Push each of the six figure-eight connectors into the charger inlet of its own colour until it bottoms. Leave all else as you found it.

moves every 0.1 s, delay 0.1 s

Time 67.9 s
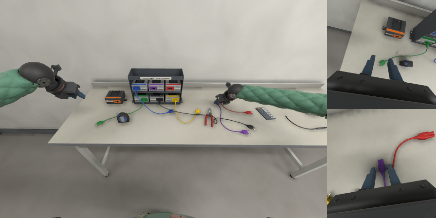C543 R604649424494585553599500512033e678563297 L388597377500585552600500499036e305569254 E500543

R501501499
R501499499
R500499499500500500467
hold
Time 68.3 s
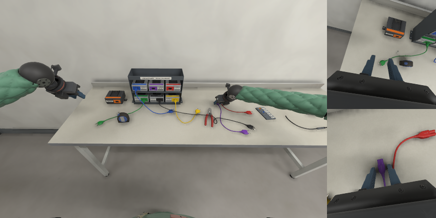C543 R604649424494585553599500511033e678563297 L388597377500585552600500499036e305569254 E500543

hold
hold
R501497499
R501487499
R500476499
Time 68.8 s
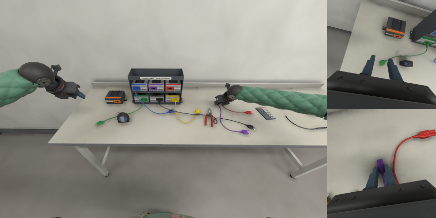C543 R604649424494585553599500511019e678563297 L388597377500585552600500499036e305569254 E500543

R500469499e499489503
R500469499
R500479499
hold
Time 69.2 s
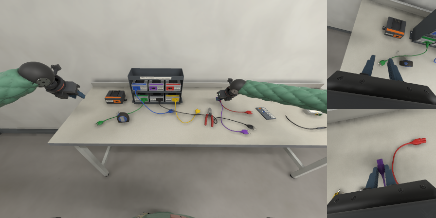C543 R604637424494585553599500511019e679558295 L388597377500585552600500499036e305569255 E500543

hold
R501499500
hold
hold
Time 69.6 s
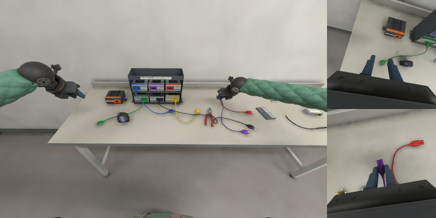C543 R604636424494585553599500511019e679558295 L388597377500585552600500499036e305569255 E500543

R500480502
R501461505
R501443508500501500500e498483505
R500436509e496480507
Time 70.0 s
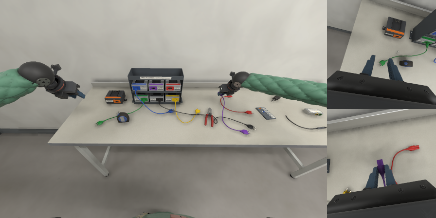C543 R605623426494585553599500511019e679555295 L388597377500585552600500499036e305569254 E500543

R499432510500501500500e495480509
R500430509e493480511
R500430508500501500500e493481511
R499431507500501500500e492481512
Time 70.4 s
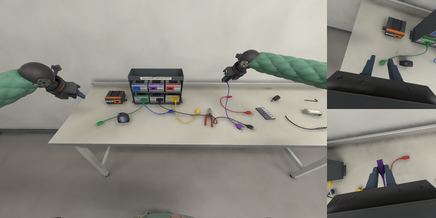C543 R605595431495585553600500509019e679546296 L388597377500585552600500499036e305569255 E500543

R498429506500502500500e491479513
R497430504e490477513
R492432499e490477512
R485434493500501500500e489477513
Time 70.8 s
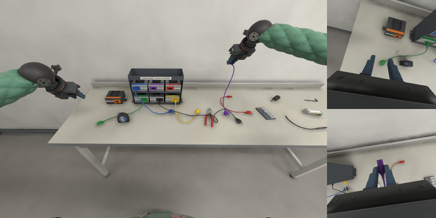C543 R603567432496585553600500508019e676537299 L388597377500585552600500499036e305569254 E500543

R474442484500502500500e488479514
R464453475e489481512
R454468466500501500500e489484512
R448479461499501500500e489487513
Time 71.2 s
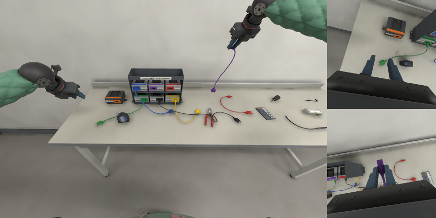C543 R588547423497585553600500505019e673529302 L388597377500585552600500499036e305569254 E500543

R447492460499501500500e488488514
R445501461499501500500
R442509464500501500500
R441514468e478494528
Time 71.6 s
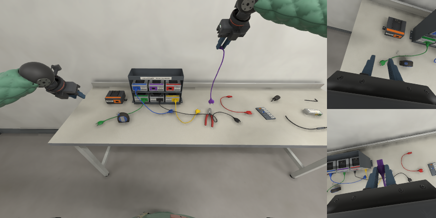C543 R566547408498585553600500504019e668524308 L388597378500585552600500499036e306569255 E500543

R441520473500501501500e473494532
R441525477499501501500e470495535
R442530481499501500500e466500539
R444533485500501500500e461503541
